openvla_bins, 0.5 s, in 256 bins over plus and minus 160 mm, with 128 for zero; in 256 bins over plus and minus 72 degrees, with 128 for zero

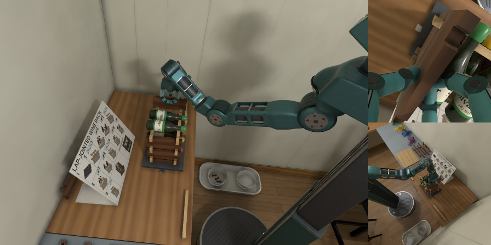R -71 -108 1112, -10 67 73, -7 73 -68, 6, tips 0 -21 152, 6 3 148, -6 4 148. Base. Camera 1026, 10 -70 -71

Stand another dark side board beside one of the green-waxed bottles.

128 133 131 124 128 128 26 128 128 128 128 128 128 128 128 128 128 128 128
